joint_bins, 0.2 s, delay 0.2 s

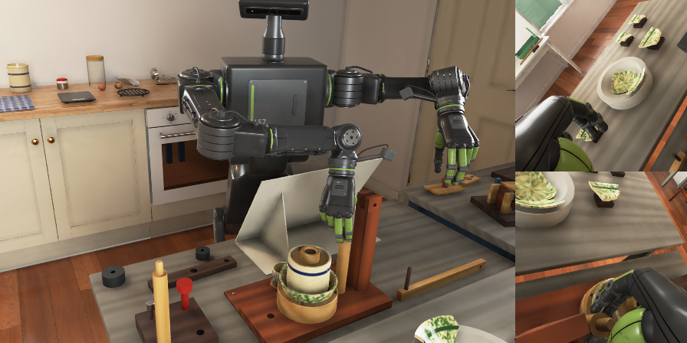R joints 84 -2 -94 95 -118 96 -53, 405 111 957, -16 20 -97, 85 -46 -24, 22, tips 14 28 124, 24 64 125, 6 66 125, -10 40 58, -21 40 52. L joints 92 87 -77 127 79 -71 34, 410 336 1098, 0 0 -100, -99 14 0, 54, tips 15 -12 124, 24 -81 126, 6 -82 125, -10 -40 66, -22 -39 60. Torso joints 467. Base. Camera 1284 -286 1483, -91 18 -37, 19 98 3

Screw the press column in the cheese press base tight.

130 114 126 101 153 141 197 18 128 128 128 128 128 128 128 128 128 127 129 127 128 128 128 128 128 128 128 127 129 128 145 128 128 128 128 128 128 128 128 128 128 128 128 128 128 128 129 128 128 128
